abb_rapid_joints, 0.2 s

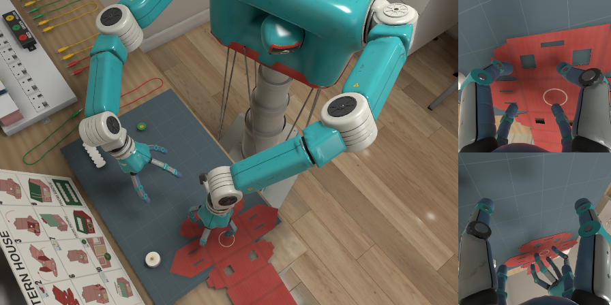R joints 75 26 -61 49 102 -81 -75, 570 -82 96, -14 45 -88, -26 84 47, 126, tips 0 -73 123, 72 0 123, 0 72 123, -72 0 123. L joints 94 25 -110 59 110 -53 56, 601 109 47, 17 -6 -98, -97 -15 -16, 79, tips 0 46 123, 46 0 123, 0 -46 124, -46 0 124. Torso joints 469. Base. Camera 848 269 1017, -42 -21 -88, -51 86 4
T_ROB_R: MoveAbsJ [75.2,26.1,-60.8,49.0,101.9,-80.8,-75.0], vmax, fine, tool0;
T_ROB_R: g_MoveTo 126.1;
T_ROB_R: Set_thumb [0.0,-72.6,123.2];
T_ROB_R: Set_index [72.4,0.0,123.3];
T_ROB_R: Set_middle [0.0,72.4,123.3];
T_ROB_R: Set_ring [-72.4,0.0,123.3];
T_ROB_L: MoveAbsJ [94.4,24.9,-110.0,58.7,110.4,-53.1,55.8], vmax, fine, tool0;
T_ROB_L: g_MoveTo 78.5;
T_ROB_L: Set_thumb [0.0,46.2,123.4];
T_ROB_L: Set_index [46.2,0.0,123.2];
T_ROB_L: Set_middle [0.0,-45.7,123.5];
T_ROB_L: Set_ring [-45.7,0.0,123.5];
Set_torso [468.5];
Set_base [0.0,0.0,0.0];

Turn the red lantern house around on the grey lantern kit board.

T_ROB_R: Set_middle [0.0,72.3,123.3];
T_ROB_L: MoveAbsJ [95.1,23.1,-110.7,56.0,112.6,-59.8,59.0], vmax, fine, tool0;
T_ROB_L: g_MoveTo 78.8;
T_ROB_L: Set_thumb [0.0,45.6,123.2];
T_ROB_L: Set_index [46.7,0.0,123.5];
T_ROB_L: Set_middle [0.0,-45.9,123.5];
T_ROB_L: Set_ring [-45.9,0.0,123.5];
Set_base [-0.1,0.0,0.0];
